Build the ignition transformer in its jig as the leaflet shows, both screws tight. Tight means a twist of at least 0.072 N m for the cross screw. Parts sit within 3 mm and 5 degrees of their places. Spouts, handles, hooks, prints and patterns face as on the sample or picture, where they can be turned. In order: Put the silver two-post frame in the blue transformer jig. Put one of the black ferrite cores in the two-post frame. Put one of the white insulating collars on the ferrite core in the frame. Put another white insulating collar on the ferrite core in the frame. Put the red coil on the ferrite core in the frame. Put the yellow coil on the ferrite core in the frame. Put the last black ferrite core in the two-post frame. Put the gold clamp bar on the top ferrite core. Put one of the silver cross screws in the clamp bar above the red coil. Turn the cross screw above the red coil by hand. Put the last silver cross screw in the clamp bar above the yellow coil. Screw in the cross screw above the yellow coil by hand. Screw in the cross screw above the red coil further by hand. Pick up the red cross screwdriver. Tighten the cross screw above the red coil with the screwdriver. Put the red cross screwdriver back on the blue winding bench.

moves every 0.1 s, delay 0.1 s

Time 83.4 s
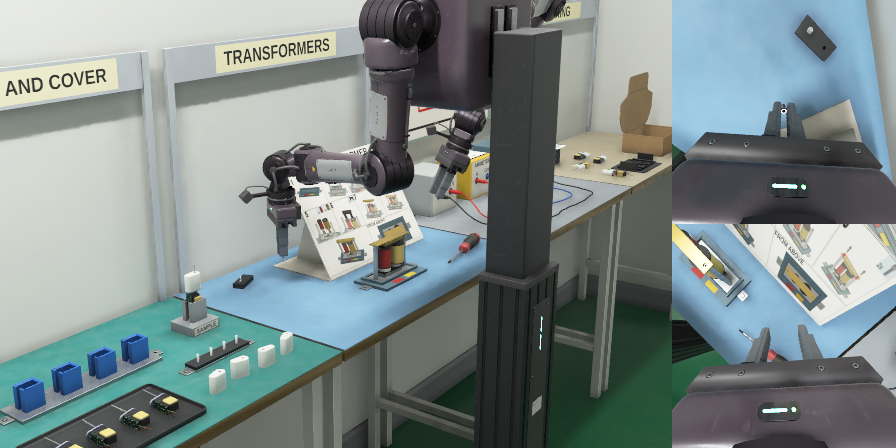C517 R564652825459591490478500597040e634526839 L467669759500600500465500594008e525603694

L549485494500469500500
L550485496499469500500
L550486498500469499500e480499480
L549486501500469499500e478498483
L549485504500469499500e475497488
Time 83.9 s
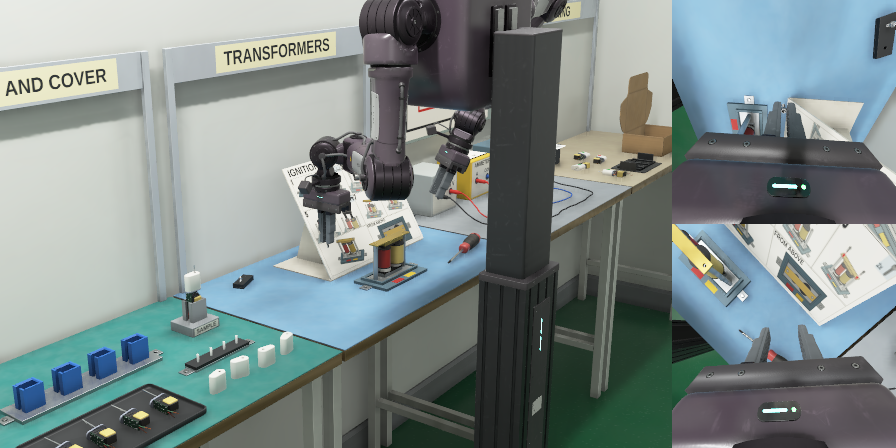C517 R564652825459591490478500597040e634526839 L494660757500600501418499558008e523603681

L548486505500470500500e477497496
L544488506500473500500e482497503
L533497505500479500500e495500507
L521507503500485499500
L510511501
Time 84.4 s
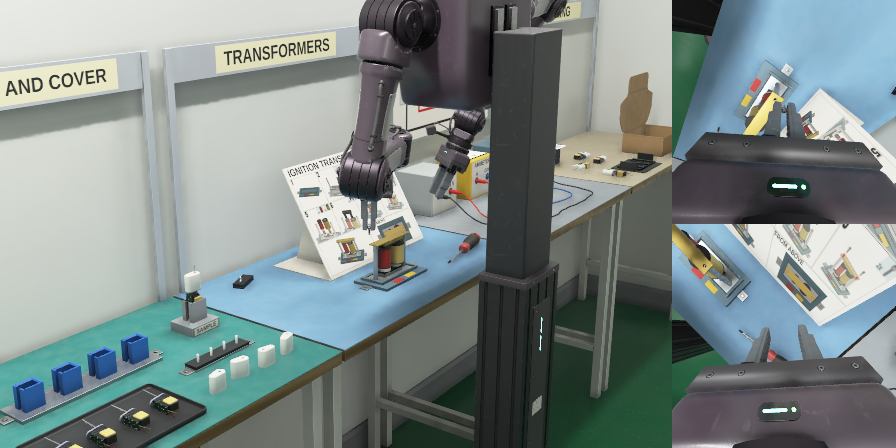C517 R564652825459591490478500597040e634526839 L518655760500600500401500510008e512602679

L503510499500498500500
L500507499
hold
hold
L500500498
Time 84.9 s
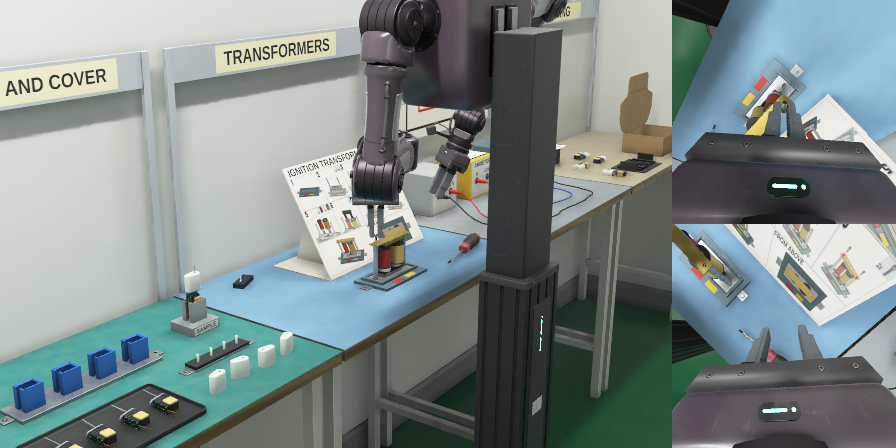C517 R564652825459591490478500597040e634526839 L521659760500600500400500503008e519603680

L500500498
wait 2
L500500498
L499501498500500501500
L499502498
L500502499
